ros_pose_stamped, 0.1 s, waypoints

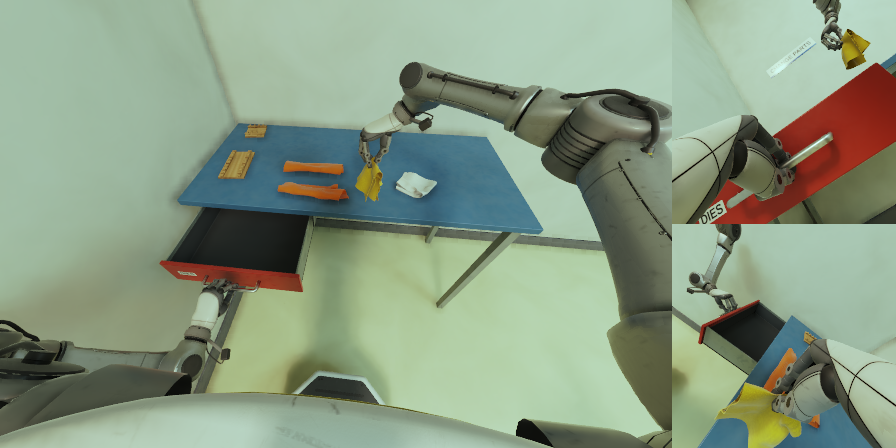R 735 -37 325, 0 2 -100, -1 100 2, 0, tips 17 41 135, 25 54 136, 6 54 136, -12 52 131. L 405 379 40, 78 -1 -62, -62 -1 -78, 0, tips 18 -47 132, 25 -55 135, 5 -50 132, -11 -56 130. Base. Head 6 50. Camera 134 11 738, 63 7 -77, 11 -99 0
right_pose: {position: {x: 0.7346, y: -0.0369, z: 0.3246}, orientation: {x: 0.005, y: -1.000, z: -0.009, w: 0.001}}
right_gripper: {position: 0.0000}
right_thumb: {thumb_x: 0.0168, thumb_y: 0.0408, thumb_z: 0.1351}
right_index: {index_x: 0.0251, index_y: 0.0541, index_z: 0.1356}
right_middle: {middle_x: 0.0064, middle_y: 0.0539, middle_z: 0.1360}
right_ring: {ring_x: -0.0116, ring_y: 0.0516, ring_z: 0.1309}
left_pose: {position: {x: 0.4052, y: 0.3794, z: 0.0398}, orientation: {x: -0.637, y: 0.637, z: -0.312, w: 0.302}}
left_gripper: {position: 0.0000}
left_thumb: {thumb_x: 0.0181, thumb_y: -0.0465, thumb_z: 0.1322}
left_index: {index_x: 0.0248, index_y: -0.0548, index_z: 0.1352}
left_middle: {middle_x: 0.0047, middle_y: -0.0501, middle_z: 0.1322}
left_ring: {ring_x: -0.0110, ring_y: -0.0558, ring_z: 0.1302}
base: {forward: 0.0000, left: 0.0000, turn_left: 0.000}
head: {pan: 0.106, tilt: 0.874}

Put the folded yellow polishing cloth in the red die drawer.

right_pose: {position: {x: 0.7342, y: -0.0376, z: 0.3251}, orientation: {x: 0.001, y: -1.000, z: -0.003, w: -0.001}}
right_thumb: {thumb_x: 0.0191, thumb_y: 0.0613, thumb_z: 0.1279}
right_index: {index_x: 0.0228, index_y: 0.0435, index_z: 0.1314}
right_middle: {middle_x: 0.0060, middle_y: 0.0472, middle_z: 0.1329}
right_ring: {ring_x: -0.0116, ring_y: 0.0514, ring_z: 0.1308}
left_pose: {position: {x: 0.3871, y: 0.3795, z: 0.0398}, orientation: {x: -0.638, y: 0.639, z: -0.309, w: 0.299}}
left_thumb: {thumb_x: 0.0211, thumb_y: -0.0856, thumb_z: 0.1082}
left_index: {index_x: 0.0178, index_y: -0.0248, index_z: 0.1182}
left_middle: {middle_x: 0.0052, middle_y: -0.0442, middle_z: 0.1283}
left_ring: {ring_x: -0.0110, ring_y: -0.0531, ring_z: 0.1291}
base: {forward: -0.0008, left: 0.0000, turn_left: 0.000}
head: {pan: 0.107, tilt: 0.874}
